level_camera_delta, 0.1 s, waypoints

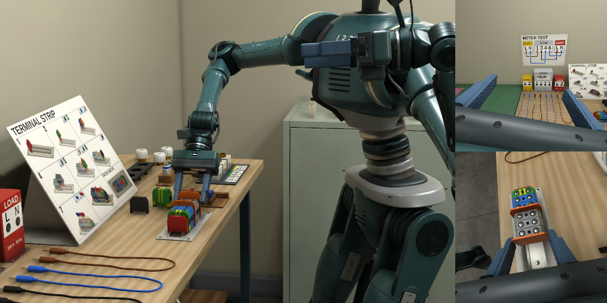R -100 548 1742, -14 75 -65, -98 0 21, 55. L 128 145 1195, -99 7 13, 14 26 96, 110. Base. Camera 602, 0 24 97, 100 2 0

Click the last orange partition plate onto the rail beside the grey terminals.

R500508499499500500490 L500500500 B500500500
